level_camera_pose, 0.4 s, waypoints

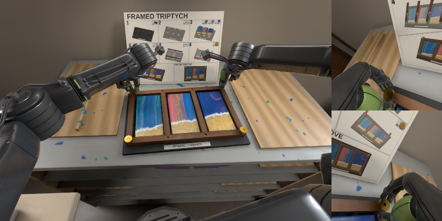R 245 441 516, 0 100 0, 37 0 93, 20, tips 16 29 124, 24 64 126, 6 64 125, -10 40 65, -21 39 59. L -142 439 482, -1 100 2, 80 2 -60, 21, tips 15 -30 124, 24 -64 125, 6 -66 125, -10 -40 65, -21 -39 59. Base. Head -16 50. Camera 494, 0 77 64, 100 0 0
R561610379500600500537500593020t500500500i500500500m500500500r500500500l500500500 L465610370499600502580502440021t500500500i500500500m500500500r500500500l500500500 B500500500 E500500

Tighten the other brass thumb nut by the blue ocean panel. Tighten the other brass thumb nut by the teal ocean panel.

R561610379500600499585500553004t500509498i499496499m500496499r500500498l500500498 L464610370500600500530501405004t501490498i499504499m500505498r500500498l500500498 E501500
